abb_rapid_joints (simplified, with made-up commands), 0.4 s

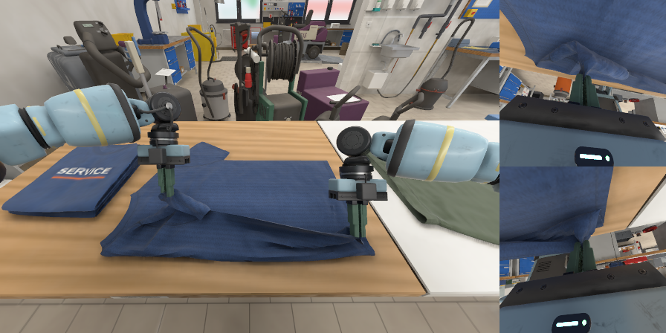R joints 127 43 -107 93 128 -107 51, 407 -253 59, -71 1 -70, -1 -100 0, 4. L joints 132 31 -107 76 -54 107 -136, 496 214 93, -58 0 -82, 0 -100 0, 4. Torso joints 345. Base. Head 0 42. Camera 218 0 433, 74 0 -67, 0 -100 0
T_ROB_R: MoveAbsJ [126.9,43.5,-106.9,93.3,127.9,-107.0,50.5], v10, fine, tool0;
T_ROB_R: g_MoveTo 3.9;
T_ROB_L: MoveAbsJ [131.7,30.9,-106.6,75.5,-54.3,107.4,-135.8], v10, fine, tool0;
T_ROB_L: g_MoveTo 3.7;
Set_torso [345.4];
Set_base [0.0,0.0,0.0];
Set_head [-0.1,42.1];

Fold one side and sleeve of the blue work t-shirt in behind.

T_ROB_R: MoveAbsJ [128.2,45.6,-105.9,97.6,129.7,-107.4,53.4], v80, fine, tool0;
T_ROB_R: g_MoveTo 2.4;
T_ROB_L: MoveAbsJ [136.4,36.9,-104.2,88.0,-53.0,105.7,-128.7], v150, fine, tool0;
T_ROB_L: g_MoveTo 3.4;
Set_torso [347.2];
